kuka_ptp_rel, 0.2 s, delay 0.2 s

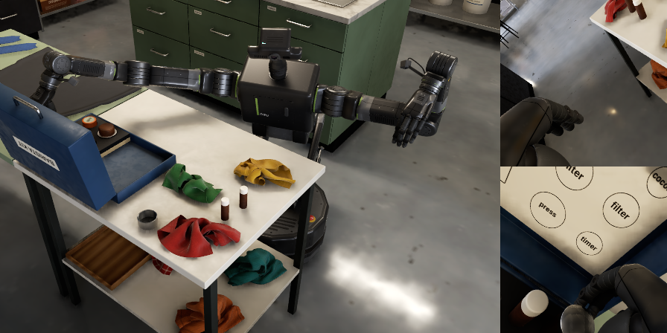R joints 134 62 -77 35 75 -79 -10, 609 -683 96, 0 0 -100, 94 -34 0, 34, tips 15 22 124, 24 73 125, 6 69 125, -10 43 55, -22 42 51. L joints 124 79 -39 90 102 -115 -5, 420 467 204, 0 1 -100, -90 43 0, 96, tips 15 12 123, 21 -106 124, 4 -106 125, -13 -107 122, -28 -104 102. Torso joints 60. Base. Camera 1781 335 1044, -77 -20 -61, -28 96 3

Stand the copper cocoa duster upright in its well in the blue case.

R: PTP_REL {A1 -0.77, A2 0.44, A3 0.14, A4 0.74, A5 0.23, A6 0.44, A7 0.36}
R: GRIP(19.7)
R: SET_thumb({thumb_x -1.0, thumb_y -0.2, thumb_z 0.1})
R: SET_index({index_x 0.1, index_y -1.0, index_z -0.9})
